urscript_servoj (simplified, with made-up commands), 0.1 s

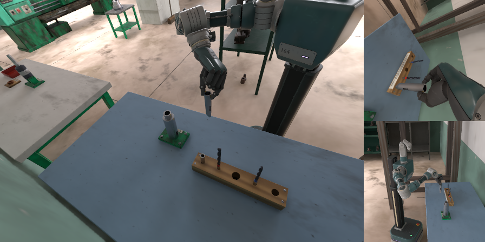R joints 84 53 -67 115 101 -63 -51, 498 -49 1070, 47 11 -88, -22 98 1, 10, tips 15 30 124, 15 64 125, 7 45 63, -10 43 56, -22 42 51. Torso joints 663. Base. Camera 788 265 1431, -32 -58 -75, -79 60 -13
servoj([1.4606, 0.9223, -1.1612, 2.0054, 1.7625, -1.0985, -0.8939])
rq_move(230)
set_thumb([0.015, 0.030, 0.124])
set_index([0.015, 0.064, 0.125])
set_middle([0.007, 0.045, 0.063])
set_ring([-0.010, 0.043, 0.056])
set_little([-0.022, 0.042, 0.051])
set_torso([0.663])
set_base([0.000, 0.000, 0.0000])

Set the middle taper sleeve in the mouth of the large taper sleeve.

servoj([1.4187, 0.9488, -1.1024, 1.8258, 1.9475, -1.2161, -1.2395])
rq_move(255)
set_thumb([0.016, 0.045, 0.119])
set_index([0.017, 0.050, 0.121])
